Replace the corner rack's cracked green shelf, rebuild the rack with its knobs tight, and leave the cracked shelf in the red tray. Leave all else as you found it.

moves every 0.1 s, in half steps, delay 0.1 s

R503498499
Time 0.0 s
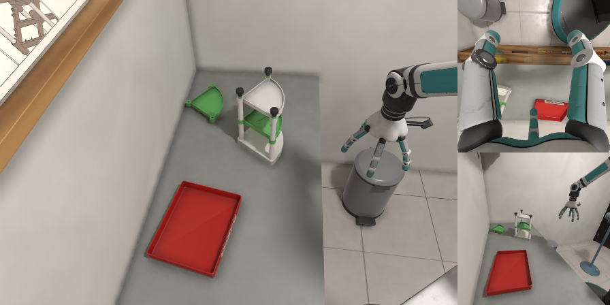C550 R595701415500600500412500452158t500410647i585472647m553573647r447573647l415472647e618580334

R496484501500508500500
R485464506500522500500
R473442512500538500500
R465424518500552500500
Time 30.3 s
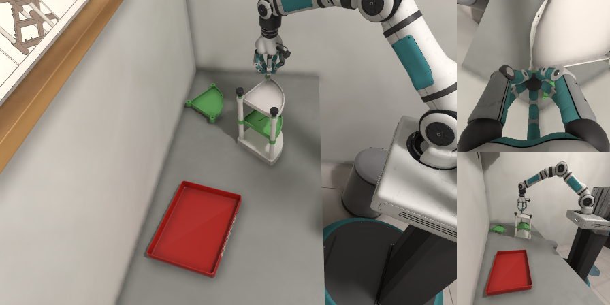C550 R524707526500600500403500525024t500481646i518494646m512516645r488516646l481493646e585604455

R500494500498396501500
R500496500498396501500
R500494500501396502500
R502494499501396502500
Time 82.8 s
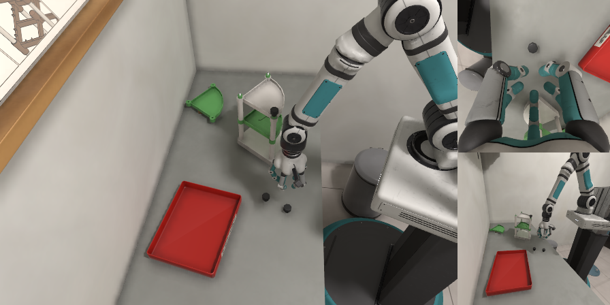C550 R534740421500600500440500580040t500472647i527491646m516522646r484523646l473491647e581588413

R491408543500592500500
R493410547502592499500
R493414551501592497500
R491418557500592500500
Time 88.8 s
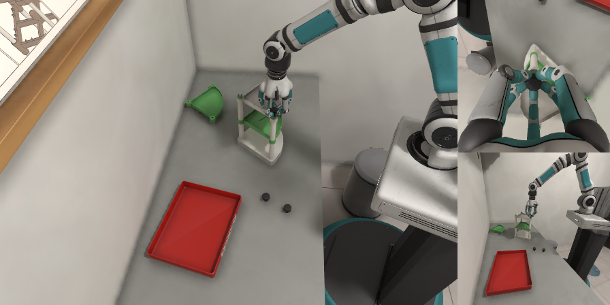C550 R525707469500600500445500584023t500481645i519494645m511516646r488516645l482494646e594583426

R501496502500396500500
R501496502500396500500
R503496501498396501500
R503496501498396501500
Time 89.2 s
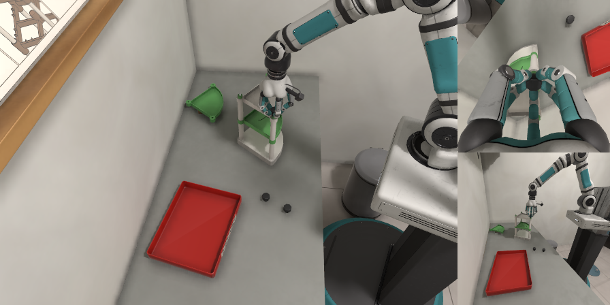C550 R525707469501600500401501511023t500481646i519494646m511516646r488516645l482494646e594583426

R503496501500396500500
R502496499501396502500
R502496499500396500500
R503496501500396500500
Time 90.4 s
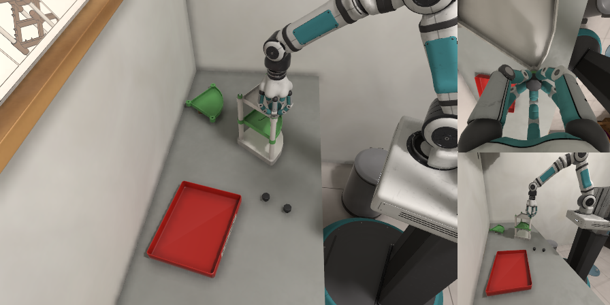C550 R525707469500600500552500414023t500481645i519494645m511516646r488516645l482494646e594583426

Rt500508496i487503494m493488493r509491494l514504493
Ri488503494
Rr508491494
Rt500507497i490503495m494490495r507492495l511504494
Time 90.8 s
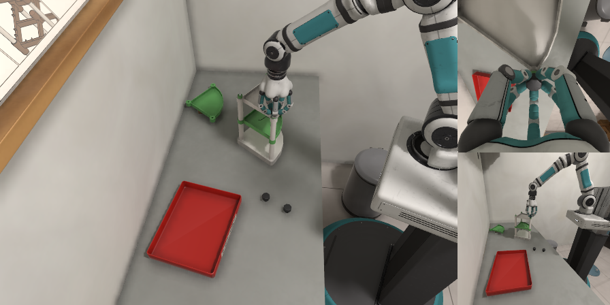C550 R525707469500600500553500415025t500480646i519493646m512517646r488517646l481494646e594583426

Rt500503499i496501498m498496498r503497498l504501498
Rt500499500i501500500m500500499r499500500l499500500
Rm500501500
R503498501500506500500r500501500
R503498501500540500500t500499500i501500500m501500500r500501500l499500500
R503498501500578500500t500497500i502499500m502502500r499502500l498499500
R503498501500598500500i503499499m502503499r498502499l497498499
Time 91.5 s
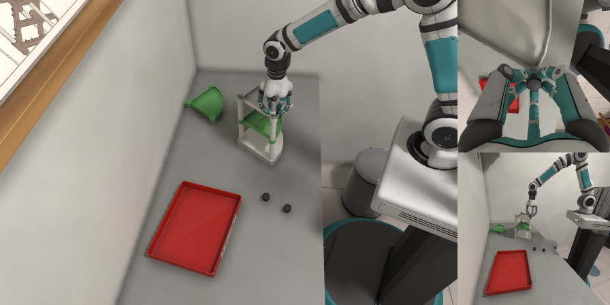C550 R525707469501600500542500409028t500479646i521493646m513518647r487518646l479494646e594583426

R502498499501604502500m501502499
R502498499501604502500t500498500i502499500m501502500r499501500l498499500
R503498501500604500500i502500501r499501501l498500501
R503500501498604501500r499501501
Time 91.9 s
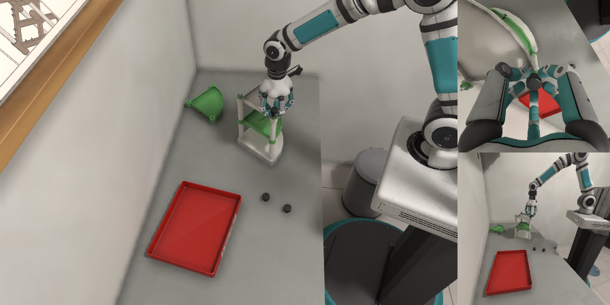C550 R525707469500600500459500409034t500475646i523492646m515520646r486520646l477492646e594583425

R503500501500604500500i501500501
R503498501500604500500
R502498499500604500500t500499500
R502498499500602500500
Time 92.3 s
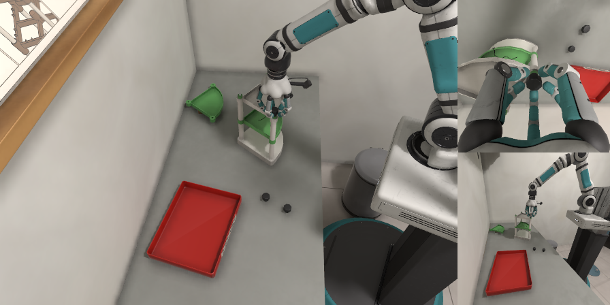C550 R525707469500600500407500464035t500474646i525492647m515521646r485521646l476492646e594583426

R503498501500602500500
R503498501500604500500
R503498501501604502500
R503498501501604502500
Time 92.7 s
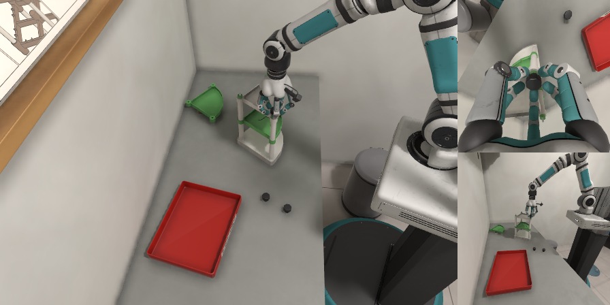C550 R525707469501600500405501531036t500474646i525492647m515521646r485521646l475492646e594583426

R503498501500604500500
R503498501498604501500
R502498499500604500500
R502498499500604500500
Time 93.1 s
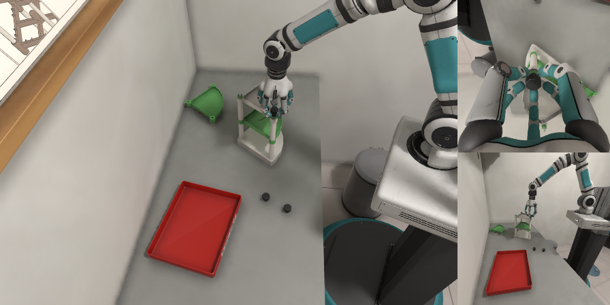C550 R525707469500600500463500593036t500474646i525492647m515521646r485521646l475492646e594583426

R502498499501602502500
R503498501501602502500
R503498501500604500500
R503498501500604500500
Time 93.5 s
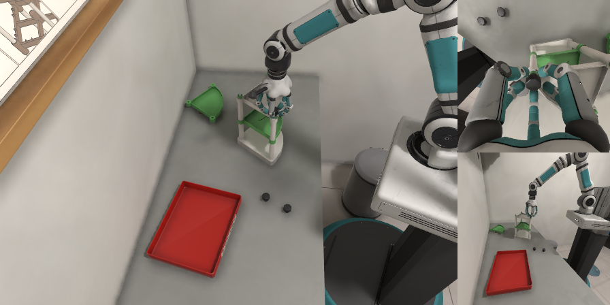C550 R525707469500600500538500592036t500474646i525492647m515521646r485521646l475492646e594583425

R503498501500604500500
R503498501500604500500
R503500501500576500500
R503498501501534502500
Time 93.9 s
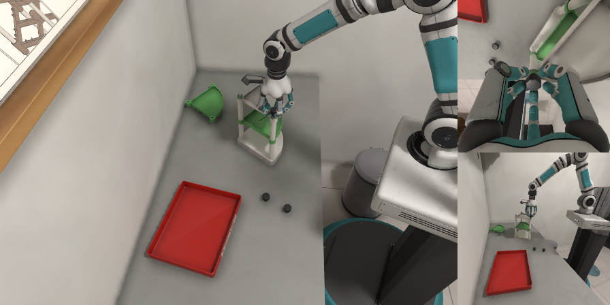C550 R525707469500600500588500547036t500474646i525492647m515521646r485521646l475492646e594583426

hold
R502498499500500500500
hold
hold
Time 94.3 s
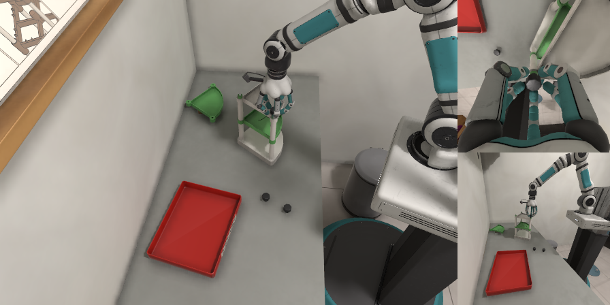C550 R525707469500600500594500533036t500474646i525492647m515521646r485521646l475492646e594583426

hold
Rt500501501i498501500m499499501r501498500l502500500
Rt500504501i495502500m498497501r503496500l505501500
Rm497497500
R503498501500492500500t500506500i494501500m497495500r503496500l505502500
R503498501500456500500i497501500m498497500r500499500l502501500
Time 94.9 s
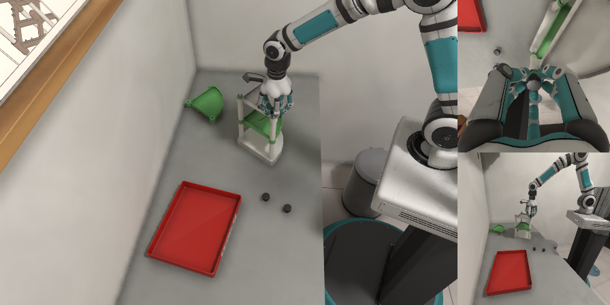C550 R525707469500600500594500533030t500477647i521493647m514519647r487518647l479493647e594583426

R503498501500418500500t500504498i495501497m497496497r503495497l505502497
R503498501500400500500t500506496i490503494m494491494r507491494l510504494
R503498501498396501500t500510494i485504491m491487491r511487491l515506491
R503498501498396501500t500510494i485504491
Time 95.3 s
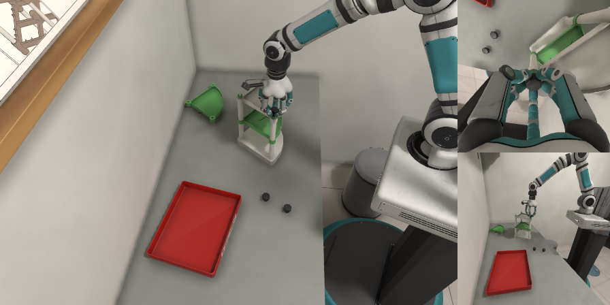C550 R525707469500600500566500575025t500480646i519494646m512517646r487516646l481493646e594583426

R503496501500396500500
R503496501500396500500l514507492
R503496501500396500500
R503496501500396500500i486504492
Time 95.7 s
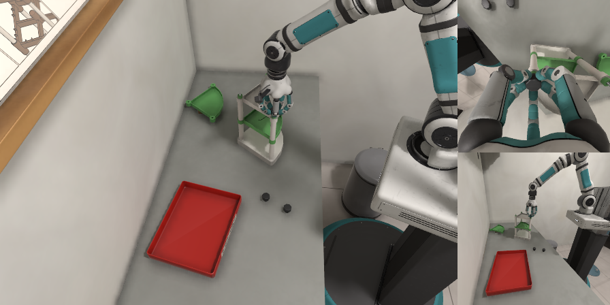C550 R525707469500600500494500600024t500480646i518494646m511516646r487516646l481493646e594583426

R503496501500396500500
R503496501498396501500
R501496502498396501500
R501496502500396500500
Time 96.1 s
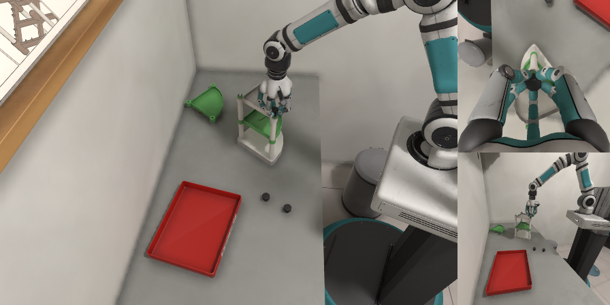C550 R525707469500600500425500567024t500480646i518494646m511516646r487516646l481493646e594583426

R501496502500396500500
R501496502500396500500
R501496502500396500500
R501496502500396500500
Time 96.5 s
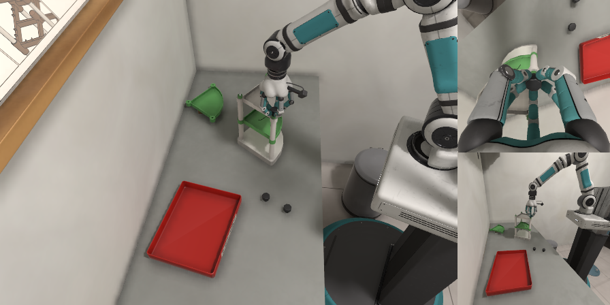C550 R525707469500600500400500495024t500480646i519494646m512516646r488516646l481493646e594583426

R501496502500396500500
R501496502500396500500i485503492r511489492l514508492
R503496501500396500500
R503496501500396500500
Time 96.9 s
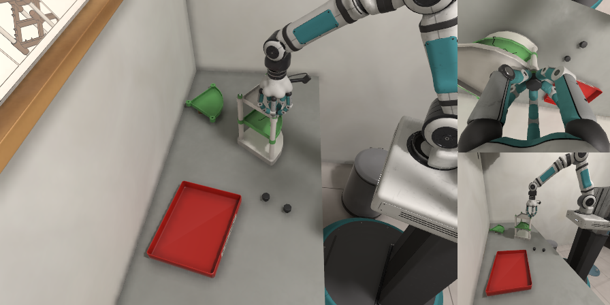C550 R525707469501600500432500426024t500480646i519494646m512516646r488516646l482493646e594583426

R503496501500396500500
R502496499500396500500
R502496499500396500500
R503496501500398500500
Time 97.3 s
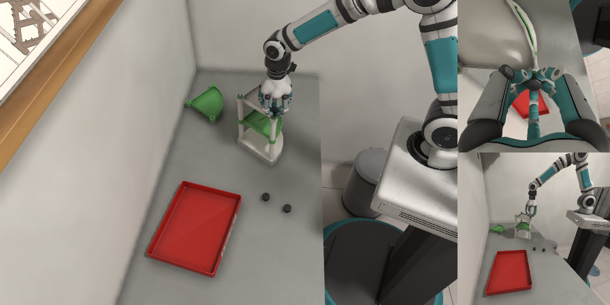C550 R525707469501600500504500400024t500480646i519494646m512516646r488516646l481493646e594583426

R503496501500428500500
R503496501500468500500
Rt500507497i489503494m493492494r508491494l511506494
Rt500505497i490503495m493493495r507492495l509506495
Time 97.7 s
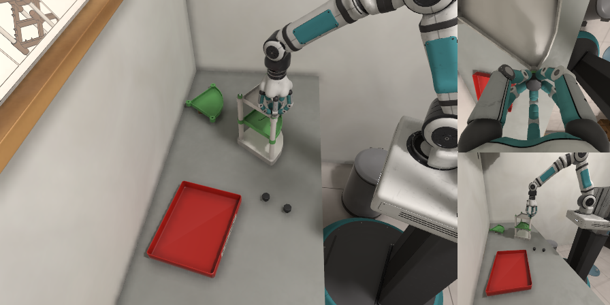C550 R525707469501600500553500415024t500480646i519494646m512516646r488516646l481493646e594583426

hold
Rt500506497
Rt500504499i493502497m496495497r505495497l506503497
Rt500501499i498500499m499499499r501499499l502501499
R503496501500502500500t500499500i501500500m500501500r500501500l499500500
hold
R502498499500514500500t500499500m500501500r500500499l499500500
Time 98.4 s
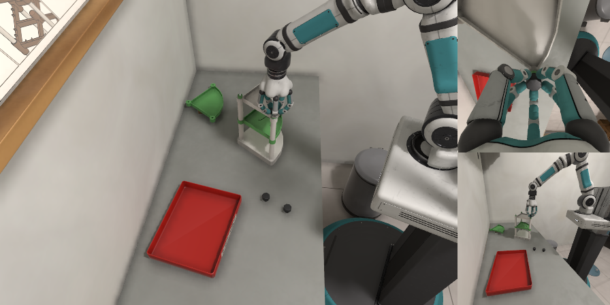C550 R525707469501600500553500415028t500479646i520493646m513518646r487518646l480493646e594583426

R502498499501552502500t500499500i501500500m501501500r500500499
R503498501501586502500t500497500i503499500m502502500r498502500l498499500
R503498501500602500500i503499499
R503500501498604501500l497499500
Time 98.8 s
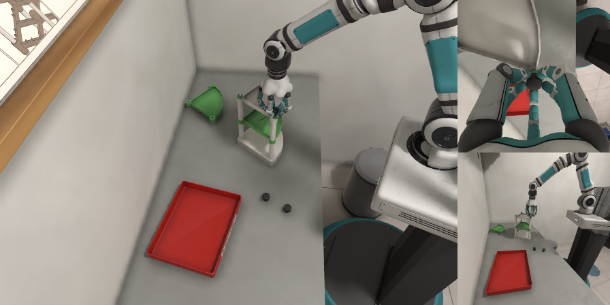C550 R525707469500600501520501402030t500477646i521493646m514519646r487518646l479493646e594583425

R503500501500604500500t500498500i502499500r499501500
R503498501500604500500m500501500r499501500l498500500
R502498499500604500500
R502498499500604500500m500501500
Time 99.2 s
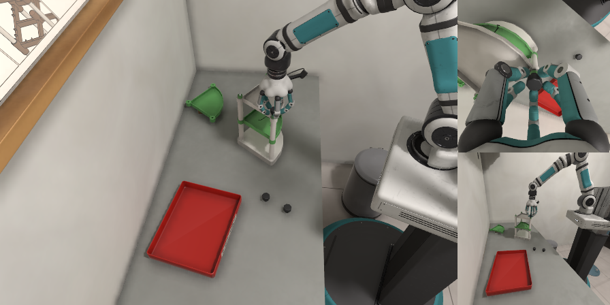C550 R525707469500600500437500422035t500475646i524492646m515520646r485520646l476492646e594583426

R502498499500602500500l499500500
R503498501500602500500
R503498501500604500500
R503498501500604500500
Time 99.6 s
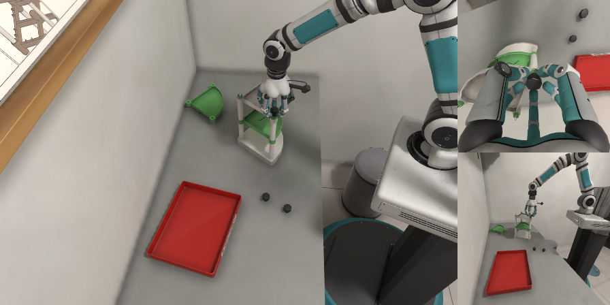C550 R525707469501600500402501479036t500474646i524492646m515521646r485521646l475492646e594583426

R503498501501604502500
R503498501501604502500
R503498501500604500500
R503498501498604501500
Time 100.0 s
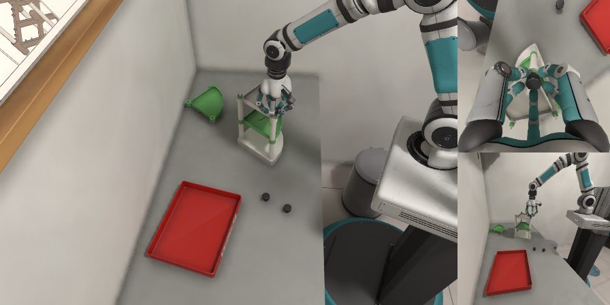C550 R525707469500600500421500562036t500474646i524492646m515521646r485521646l475492646e594583425

R503498501500604500500
R503498501500604500500
R502500499501602502500
R502498499501602502500
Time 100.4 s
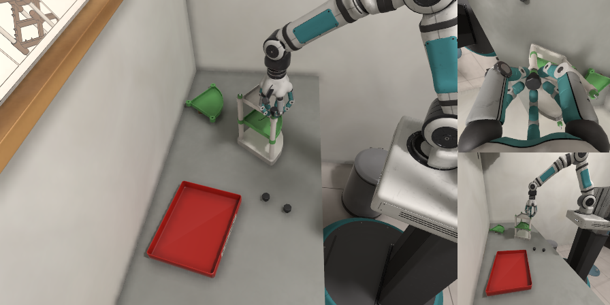C550 R525707469500600500478500598036t500474646i524492646m515521646r485521646l475492646e594583426

R503498501500604500500
R503498501500604500500
R503498501500604500500
R502498499501604502500
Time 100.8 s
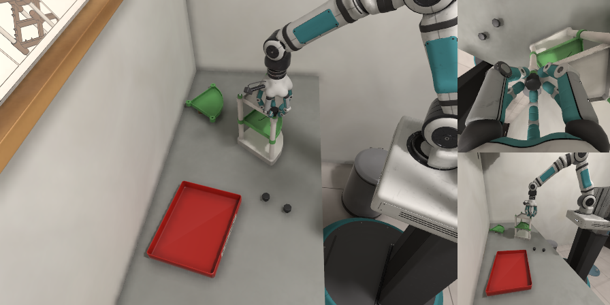C550 R525707469500600500552500585036t500474646i524492646m515521646r485521646l475492646e594583426

R503498501501598502500
R504498500500564500500
R503498501500524500500
R502500499500504500500
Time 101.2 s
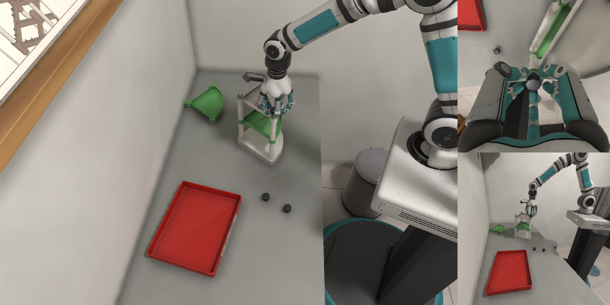C550 R525707469500600500594500534036t500474646i524492646m515521646r485521646l475492646e594583425

hold
R503498501m500499500r501500500l501500500
Rt500503500i497501500m498497500r503497500l504501500
hold
Rt500504500i496501500m497496500r502496500l504501500
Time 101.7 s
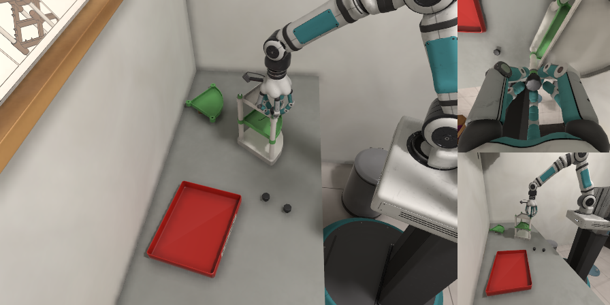C550 R525707469500600500594500533034t500475646i524492646m515520646r486520646l476492646e594583425

R503498501500494500500t500504500i496501500m497496500r502496500l504501500
R503498501500460500500i496501500m497496500r503496500l504501500
R502498499500420500500t500499501i496502501m499500500r500501500l500501500
R502500499500400500500t500503498i495502497m496495496r505495496l506503496
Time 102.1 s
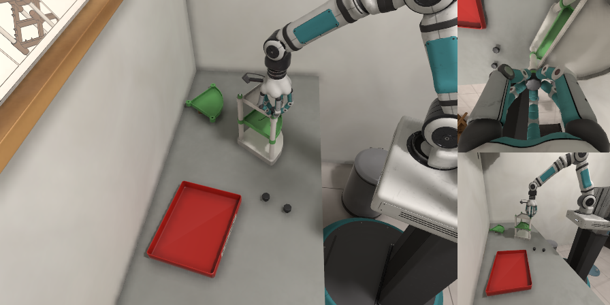C550 R525706469500600500589500545026t500479646i520493646m512517647r487517647l480493647e594583425

R503500501498396501500t500508496i489503494m493489493r508490493l512505493
R503498501498396501500t500511494i485504490m490485490r511486490l517506490
R503498501500396500500m491486491r510487491l516506491
R503498501500396500500i486505492
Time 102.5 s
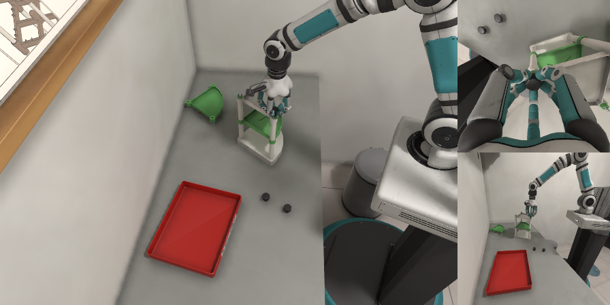C550 R525707469500600500534500594024t500480646i518494646m511516646r488516646l481493646e594583426

R503496501500396500500m491487492r510488492l515506492
R503496501500396500500
R503496501500396500500
R503496501500396500500
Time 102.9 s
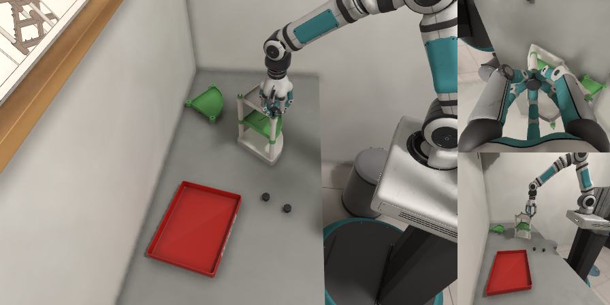C550 R525707469500600500458500591023t500480645i518494646m511516646r488516646l481493646e594583425

R503496501500396500500
R503496501500396500500
R503496501500396500500
R503496501500398500500
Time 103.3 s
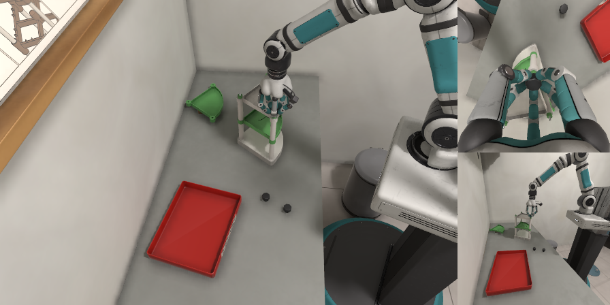C550 R525707469500600500406500535023t500480645i518494646m511516646r488516646l481493646e594583425

R503496501500398500500
R503496501500396500500
R501496502500396500500
R501496502500396500500
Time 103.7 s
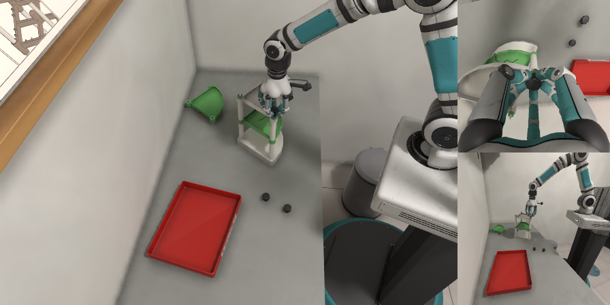C550 R525707469500600500409500460023t500480645i518494646m511516646r488516646l481493646e594583425

R503496501500396500500
R503496501500396500500
R503496501500396500500
R501496502500396500500
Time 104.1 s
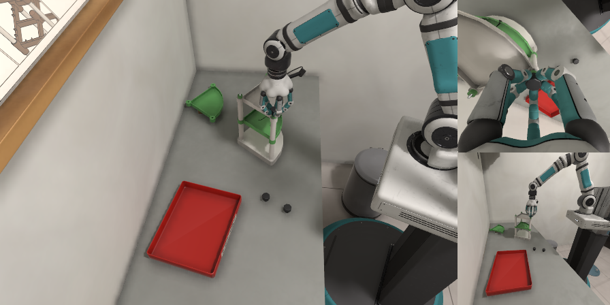C550 R525707469500600500463500407023t500480645i519494646m511516646r488516646l481493646e594583426

R501496502500396500500
R503496501501396502500
R503496501501424502500
R503496501500466500500
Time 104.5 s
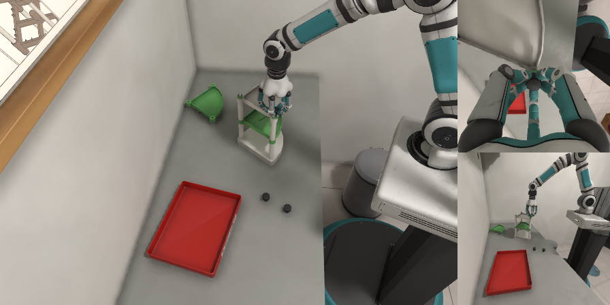C550 R525707469501600500530500405023t500480645i519494646m511516646r488516646l481493646e594583425

Rt500507497i489504494m491489493r508489494l513505493
Rt500506497i491503495m493491494r506492495l510504494
Rt500505497i492503495l510504495
Rt500503499i496502498m497496498r503496498l505502498
Rt500501500i499500500m500499500r501500500l501500500
Rt500499500i501500500m500501500r500501500l499500500
hold
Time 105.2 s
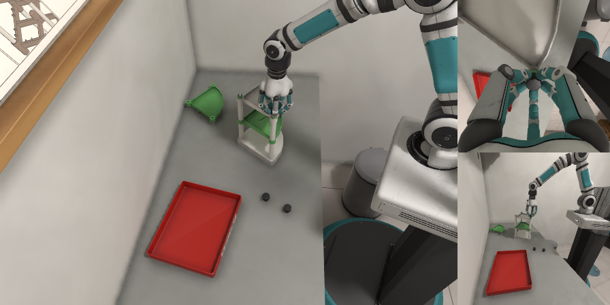C550 R525706469500600500553500415026t500479646i520494646m512517647r488517647l480493647e594583425

R503500501500528500500t500499499m500500499r499500499l499500499
R502500499500570500500t500499499i501499499m501501499r499501499
R502498499500596500500t500497500i503499500m502502500r498502500l497499500
R503498501500602500500m502503500r498502500
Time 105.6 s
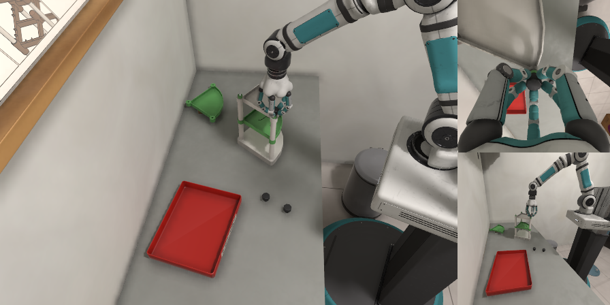C550 R525706469500600500521500402029t500478645i521493646m513518646r487518646l479493646e594583425

R503498501500604500500
R503500501500604500500i502499500r499501500l498499500
R502500499500604500500t500499501m501501500r499501500
R503498501500604500500t500498501
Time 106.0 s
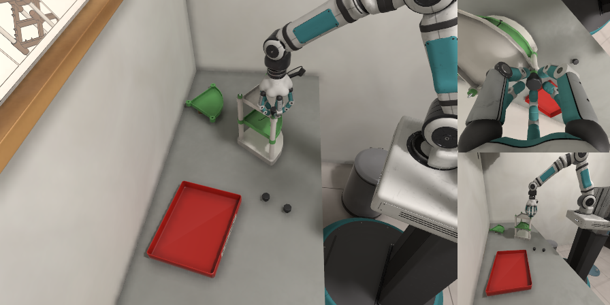C550 R525706469501600500455500411034t500476646i523493646m515520646r485520646l476492646e594583426

R503498501501602502500
R503498501501602502500
R502498499500604500500
R502498499500604500500
